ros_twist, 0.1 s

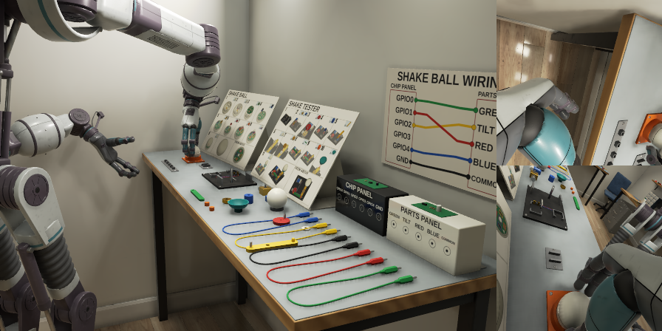R 706 -217 50, 0 2 -100, -99 -13 0, 62, tips 21 17 153, 33 100 155, 9 100 155. L 582 -17 33, -6 -99 -10, -24 -9 97, 119, tips 22 14 152, 30 -130 154, 6 -130 154. Base. Camera -1017 -940 424, 94 27 -23, 27 -96 0

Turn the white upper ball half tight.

right_twist: {linear: {x: 0.000, y: 0.000, z: 0.000}, angular: {x: 0.00, y: 0.00, z: 0.00}}
right_gripper: {position: 0.061}
right_thumb: {thumb_x: -0.001, thumb_y: 0.014, thumb_z: 0.000}
right_index: {index_x: 0.000, index_y: 0.000, index_z: 0.000}
right_middle: {middle_x: 0.000, middle_y: -0.009, middle_z: 0.000}
left_twist: {linear: {x: 0.000, y: 0.000, z: 0.000}, angular: {x: 0.00, y: 0.00, z: 0.00}}
left_gripper: {position: 0.119}
left_thumb: {thumb_x: 0.000, thumb_y: 0.000, thumb_z: 0.000}
left_index: {index_x: 0.000, index_y: 0.000, index_z: 0.000}
left_middle: {middle_x: 0.000, middle_y: 0.000, middle_z: 0.000}
cmd_vel: {linear: {x: 0.000, y: 0.000}, angular: {z: 0.00}}
